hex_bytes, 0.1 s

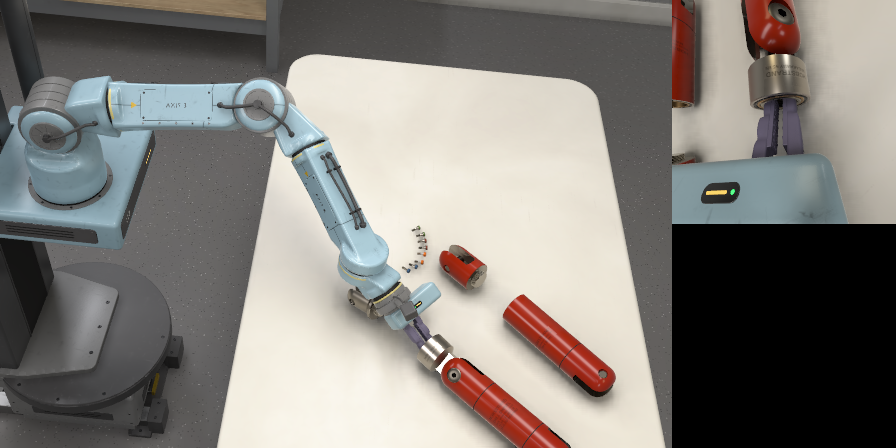R 240 1285 882, 62 55 -56, -74 18 -65, 7. Base. Camera 1317, 5 74 67, 100 -6 0

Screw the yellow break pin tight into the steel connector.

8087FE80070D80065DE28800800800
